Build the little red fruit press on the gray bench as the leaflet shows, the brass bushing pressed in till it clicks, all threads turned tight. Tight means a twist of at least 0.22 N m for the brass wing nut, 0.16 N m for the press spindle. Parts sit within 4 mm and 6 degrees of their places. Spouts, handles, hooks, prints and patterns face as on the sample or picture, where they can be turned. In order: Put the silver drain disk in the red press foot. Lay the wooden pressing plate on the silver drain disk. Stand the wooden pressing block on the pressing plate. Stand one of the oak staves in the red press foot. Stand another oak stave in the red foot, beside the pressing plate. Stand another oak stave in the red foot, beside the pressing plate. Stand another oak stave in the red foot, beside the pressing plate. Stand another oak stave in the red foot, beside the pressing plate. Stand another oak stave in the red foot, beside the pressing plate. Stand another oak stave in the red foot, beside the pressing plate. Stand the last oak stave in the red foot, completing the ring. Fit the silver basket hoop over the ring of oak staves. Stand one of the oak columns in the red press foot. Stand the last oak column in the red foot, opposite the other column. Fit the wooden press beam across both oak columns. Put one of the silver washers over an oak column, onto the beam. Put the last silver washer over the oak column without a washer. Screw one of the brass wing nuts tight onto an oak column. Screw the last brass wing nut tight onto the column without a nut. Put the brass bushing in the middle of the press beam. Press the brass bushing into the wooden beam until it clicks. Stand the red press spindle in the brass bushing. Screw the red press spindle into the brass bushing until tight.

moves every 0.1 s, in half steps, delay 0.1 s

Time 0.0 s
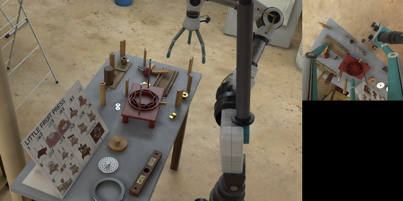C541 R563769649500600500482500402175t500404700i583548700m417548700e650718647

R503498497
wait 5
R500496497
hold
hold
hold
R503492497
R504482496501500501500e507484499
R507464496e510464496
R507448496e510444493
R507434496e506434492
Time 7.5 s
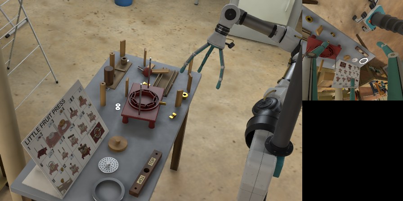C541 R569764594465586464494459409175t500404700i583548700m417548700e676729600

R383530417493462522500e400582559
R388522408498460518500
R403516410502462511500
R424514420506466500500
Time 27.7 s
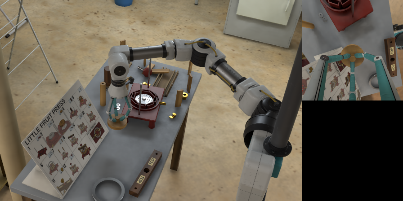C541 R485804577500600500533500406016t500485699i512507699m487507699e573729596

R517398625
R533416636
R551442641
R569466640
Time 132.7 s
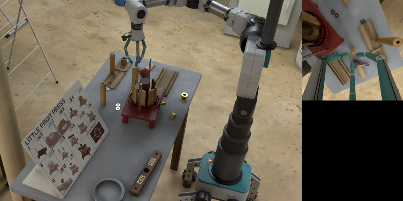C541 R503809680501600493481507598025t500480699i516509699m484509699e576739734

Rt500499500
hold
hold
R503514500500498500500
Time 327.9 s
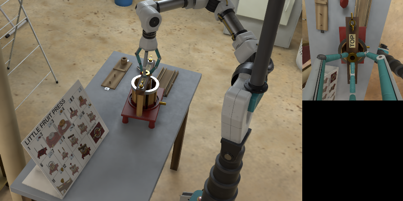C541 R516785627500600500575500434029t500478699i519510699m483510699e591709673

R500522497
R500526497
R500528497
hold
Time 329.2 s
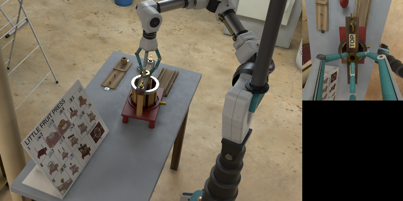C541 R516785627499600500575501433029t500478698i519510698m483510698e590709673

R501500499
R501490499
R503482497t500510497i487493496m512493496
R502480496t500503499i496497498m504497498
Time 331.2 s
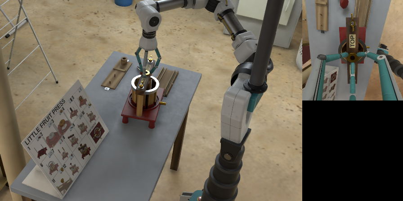C541 R516784627500600500575500434032t500477700i519511700m481511700e591709673

Rt500506498i495497498m505497498
R500498497t500513497i489494496m511494496
R500494497t500517495i483491494m517491494
hold
Ri484490494m516490494
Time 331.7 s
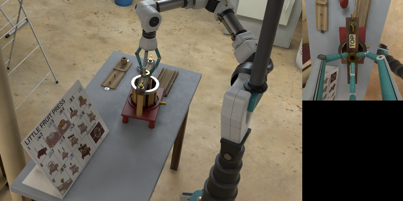C541 R516784627500600500575500434030t500478699i518511699m482511699e591709673

Rt500514496
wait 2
R502498496t500507498i492495497m508495497
Rt500501500i500500501m500500501
R502490496t500499500i501501500m499501500
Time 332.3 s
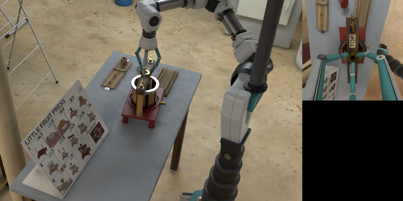C541 R516784627500600500575500434031t500478699i519511699m482511699e591709673

R502480496t500499500i501501500m499501500
R500466497t500498499i501501499m498501499e507484496
R500460497t500498500i502501500m497501500
R500460497t500496500i504502500m495502500
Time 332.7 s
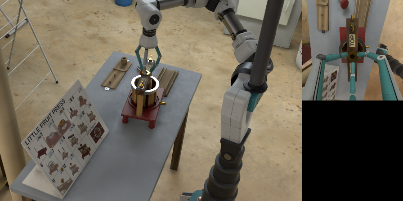C541 R516779627500600500575500434037t500475699i521512699m479512699e591707673

R502466496m496502500
hold
hold
Ri501500500
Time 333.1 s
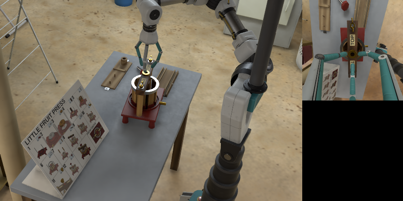C541 R516776627500600500575500434043t500472699i524514699m476514699e592705672

R500496497
hold
hold
R501504499t500504500i495498500m504497500
R500510500t500510500i490495500m509495500
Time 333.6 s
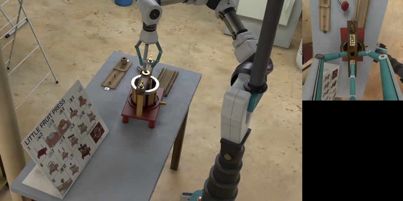C541 R516776627500600500575500434038t500475699i522513699m478513699e592705672

R500518500t500511500i490494500m510494500
R499520499t500501501i499499500m501500500
R500520497t500504499i493496498m507496498
R500518497t500501500i498499500m502499500
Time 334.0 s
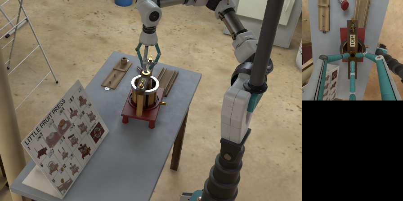C541 R515780627500600500575500434020t500483699i514508699m486508698e591707672

R500514497t500505500i497498500m503498500
R500512497t500499501m499501501
R500512497t500507498i491495497m509495497
R502514496t500502500i499500500m501500500
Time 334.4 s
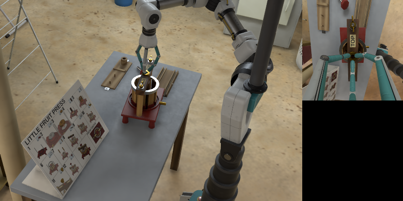C541 R515782627500600500575500434015t500485699i511506699m488507699e591708673

R502514496t500505499i496498499m505497499
R502514496t500509497i490494496m510494496
R502520496t500497501i505503502m496502502
R502524496t500496502i507504503m494503503
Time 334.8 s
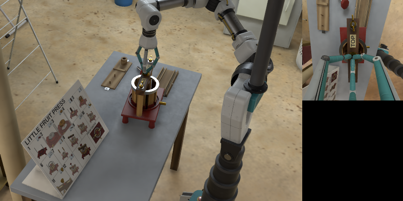C541 R515783627499600500575501433001t500491697i505502697m495503696e591708673

R504526496t500494504i507505503
R503530494t500493504i506504502m492505503
R502532496t500493505i507505503m491506504
Rt500492505i508505503m490506504
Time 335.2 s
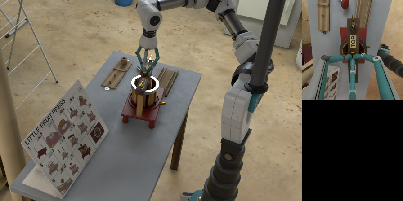C541 R515783627498600501574502433004t500491697i507504698m494504697e591708673

Rt500491505i509506503m489507504
Rt500489505i510506503m487507504
Rt500488506i511506504m486507505
Rt500487506i512506504m485508505
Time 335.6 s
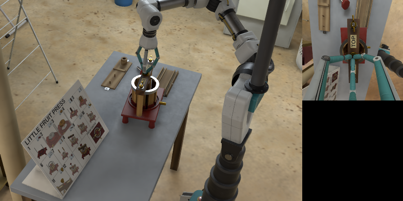C541 R515783627498600501574502433004t500491698i507505698m494504697e591708673

R503528494i513507504m484509505
R503522494t500487505i513507504m484509505
R503514494t500487505i514507504m484510505
R503506494t500487505i512507505m486509505
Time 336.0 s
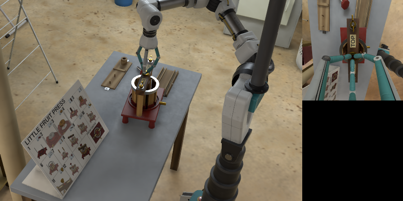C541 R515782627499600501575501433014t500488700i513507699m487506699e591708673

R502500496t500487504i510506504
R500498497m495504502
R500496500t500484502i511508502m504498498
R500496500t500478501i503502498m502499497
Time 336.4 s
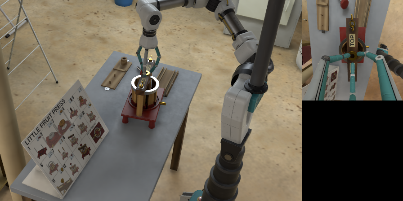C541 R515782627500600501575500434037t500477703i523513703m478513703e591708673

Rt500488498i502502497m498501497
Rt500501497i500500497
R504498496t500507497
R502504496
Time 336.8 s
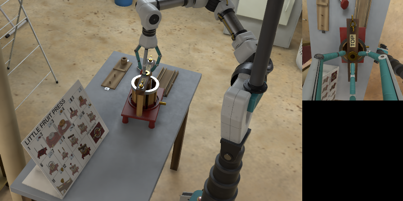C541 R516782627500600500575500434045t500470700i525514699m476514700e591708673

R500510497
R500514497t500501500
R500514497i499500500
hold
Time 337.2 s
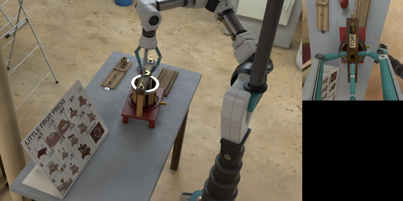C541 R515784627500600500575500434043t500472699i525514699m476514700e591709673

R502504496
hold
Rt500502500i498499500m503498500
R500500497t500504500i496497500m504497500
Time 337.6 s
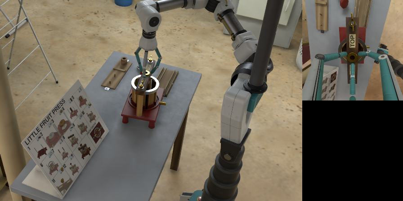C541 R516784627500600500575500434042t500472699i524514699m476514700e591709673

Rt500504500m504497500
Rt500504500i496498500m504497500
Rt500504500i496498500m504498500
Rt500499500i500500501m505498500
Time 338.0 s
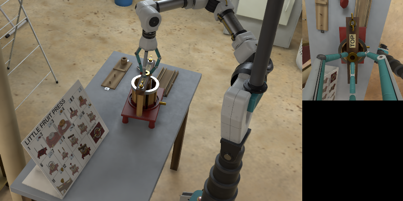C541 R516784627500600500575500434033t500475700i520512700m482510700e591709673

Rt500499500i501500500m505498500
Rt500506499i494496498m506497498
Rt500512497i487492495m512493495
R501500499t500515495i481489493m518490493
Rt500510497i487493496m512493496
hold
Rt500509498
R503494497
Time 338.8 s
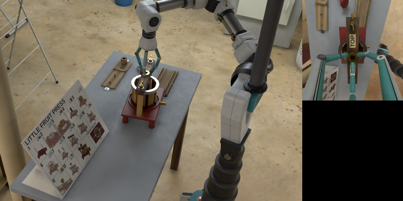C541 R516785627500600500575500434030t500478699i519511699m483510699e591709673

R503492497
hold
Rt500511497i486492496m515492495
Rt500512496i485491495m516491494
Rt500514496i483491494m518490493
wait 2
Rt500507498i491495497m509495497
R502496496t500499500i500499500m500499500
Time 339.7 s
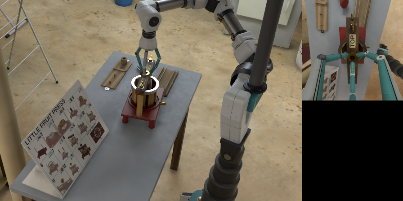C541 R516784627500600500575500434032t500476699i519511700m481510700e591709673

Ri501500500m499500500
R500492497t500499500i501501500m499501500
R500478497t500499500i502501500m499501500
R500462500500496500500t500498500i502502500m498502500e509484498
R501448513500484500500t500495500i505503500m494504500
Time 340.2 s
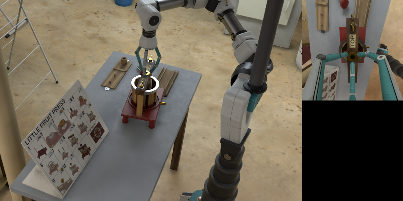C541 R515782627500600500575500434036t500475699i521512700m480511700e591708673

R502440531499468499500
R500442568496446498500
R499452602493424498500
R499470632490402498500
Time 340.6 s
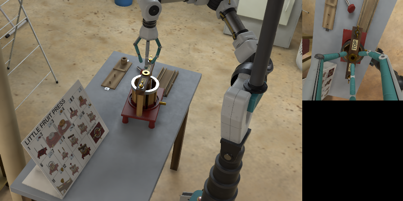C541 R515772636501600498590498456046t500471699i525515700m475515700e595708675

R500492644490386498500
R499512647490378501500e524544526
R498526640489374502500e520544522
R499540632487374507500e509546519
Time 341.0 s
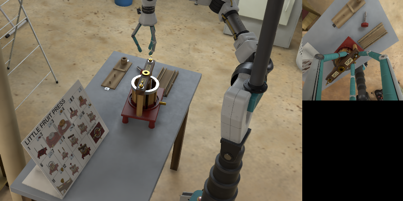C541 R515773660504600492598498521046t500471699i525515700m475515700e600715679

R500552625486374508500e501550516
R499566617484372509500
R498578610485372511500
R499594602484374512500
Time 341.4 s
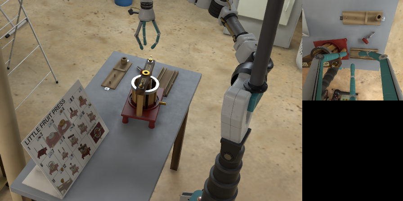C541 R515783681507599486560507580046t500471699i525515700m475515700e599723681

R499608591484374515500
R500626576482376516500
R500636562482382516500
R501634543484398515500
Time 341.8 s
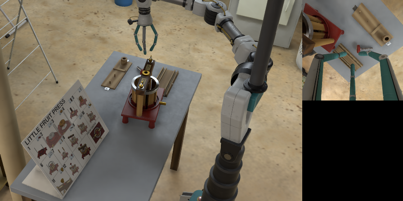C541 R515803694510598481493519598046t500471699i525515700m475515700e594735682

R502620526488420514500
R501592510493446510500
R501564501495470507500
R501536499498486504500
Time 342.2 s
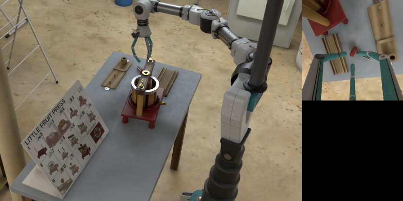C541 R515821698511597479457524587046t500471699i525515700m475515700e591744681

hold
hold
hold
hold
hold
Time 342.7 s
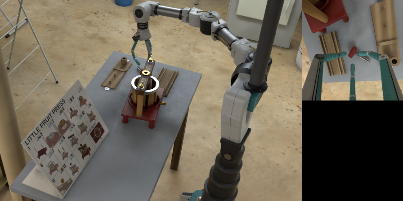C541 R515823698511597479455524586046t500471699i525515700m475515700e591745681

hold
R499510493
R498526489
R499548484
R504558483
R506556483500502500500
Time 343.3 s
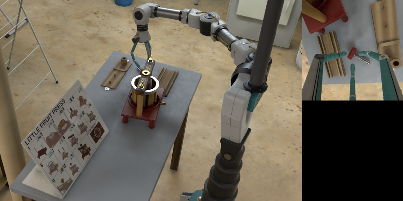C541 R515828697511597479455524586046t500471699i525515700m475515700e591748681

R506544486e499518499
R505528490
hold
hold
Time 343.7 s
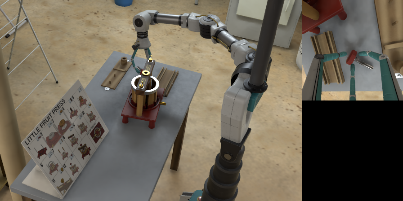C541 R516836695511597479456524587046t500471699i525515700m475515700e592750681

hold
hold
Rt500504500i496497500m505497500
hold
Rt500504500i496497500m505497500
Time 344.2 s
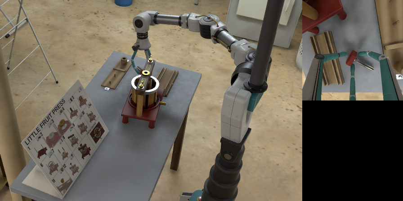C541 R516836695510597479456524586041t500473699i523514700m477513700e592750681

Rt500504500i495497500m505497500
Rt500504500m505497500
Rt500504501i495497500m505497500
Rt500504501i499500500m505497500
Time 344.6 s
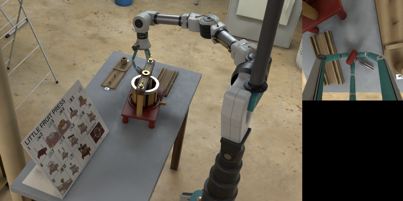C541 R516836695510597479456524587030t500478699i519511700m483510700e592750681

Rt500505500m500500499
Rt500505498i494496498m506496498
Rt500512496i483489494m516490494
Rt500518493i474484489m525484489
Rt500521492i475484489m525484488
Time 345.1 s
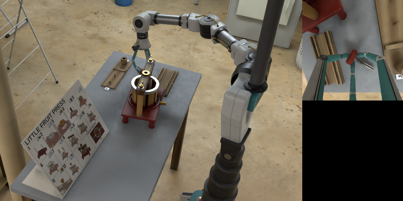C541 R516836695510597479456524587022t500481699i514510699m487509699e592750681

Ri479484490m521484490
Rm520483490
Rt500520493i480483490
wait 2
Ri481482490m519482490
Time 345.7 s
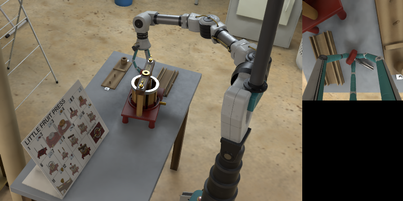C541 R516836695511597479456524586020t500481699i513509698m489509698e592750681

hold
Rm518481491
R502496496
hold
Ri482482491
hold
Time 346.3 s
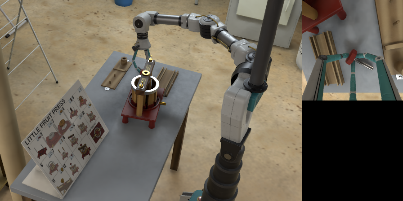C541 R516836695510597479456524586020t500481699i513509698m489508699e592750681

R503494497i482481491m517481491
R503480497499500499500
R502464496497500500500
R499436496492504500500
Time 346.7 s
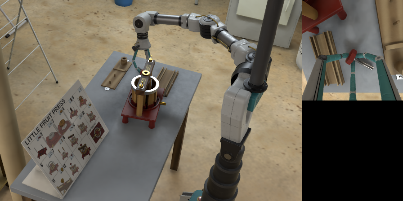C541 R516836695511597478456524586020t500480699i513508698m489508699e592749681

R502410493483506499500i484482491m516481491
R501382486473512497500
R502360476463514496500
R502350463455518495500
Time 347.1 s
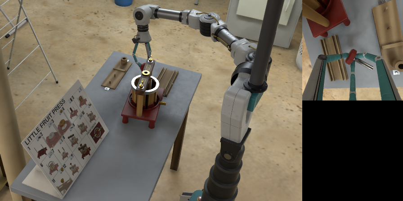C541 R516821694510594468460533585020t500480699i513508698m489507698e590745680

R502352452451518494500
R503372451454516494500m515481491
R503396451459512491500i485482491e463482477
R503414453463510493500e472470482
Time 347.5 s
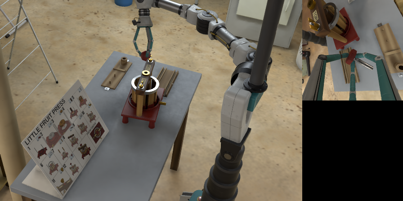C541 R515797685508582443469556577020t500480699i513508698m488507698e585742678

R502420452466510493500e481454488
R502416446463512493500t500523492i486481492m514481492e495446488
R504416439461514493500e502448496
R506414432456516491500e511452500
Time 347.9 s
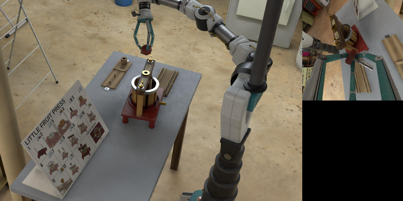C541 R515783676508568427476572565020t500479699i513508698m488507699e585732677

R505408417449516489500e526478511
R504402398444516486500e539508524
R504404383440514485500i487481493m513481492e554540532
R504408374441512483500e564548534
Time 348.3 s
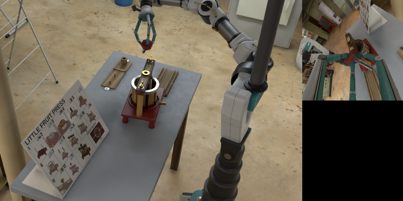C541 R515767661504545411486589544020t500479699i513508698m488507699e592729680

R506418367445510485500e565540530
R507440369452508487500e557532524
R504468380461506490500e540530517
R501500401471506492500i488481492m512480492e528532512
